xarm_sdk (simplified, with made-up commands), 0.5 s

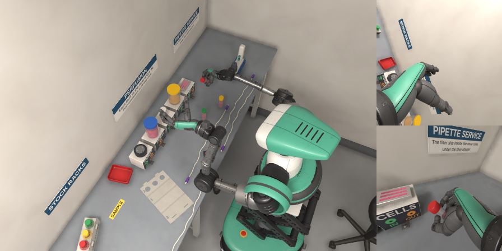R 662 -447 66, 43 33 -84, 71 -69 10, 12, tips 17 25 106, 18 61 107, 6 44 65, -10 42 58, -21 41 53. L 535 117 558, 76 -62 18, -64 -71 28, 96, tips 15 12 123, 21 -106 124, 4 -106 125, -13 -107 122, -28 -104 102. Base. Camera 97 776 1594, 27 -48 -83, -89 -46 -3
right.set_servo_cartesian([662.0, -446.5, 66.3, 173.5, -32.5, 49.4])
right.set_gripper_position(110)
right.move_thumb(17.2, 25.1, 106.5)
right.move_index(18.2, 60.8, 107.3)
right.move_middle(6.4, 44.2, 65.3)
right.move_ring(-9.5, 41.9, 58.4)
right.move_little(-21.4, 41.0, 52.7)
left.set_servo_cartesian([535.5, 116.9, 557.8, 57.3, -70.9, 82.0])
left.set_gripper_position(850)
left.move_thumb(15.1, 12.0, 123.1)
left.move_index(21.1, -105.7, 124.2)
left.move_middle(4.0, -106.2, 125.3)
left.move_ring(-12.5, -106.9, 121.6)
left.move_little(-28.1, -104.4, 102.2)
base.move(0.0, 0.0, 0.0)

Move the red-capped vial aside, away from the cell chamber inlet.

right.set_servo_cartesian([662.5, -452.1, 76.0, 172.4, -54.0, 44.8])
right.set_gripper_position(81)
right.move_thumb(16.8, 27.2, 105.6)
right.move_index(18.5, 57.0, 106.0)
right.move_middle(6.4, 44.2, 65.4)
right.move_ring(-9.6, 42.1, 58.4)
right.move_little(-21.1, 40.8, 52.6)
left.set_servo_cartesian([535.4, 116.8, 557.8, 57.4, -70.9, 82.0])
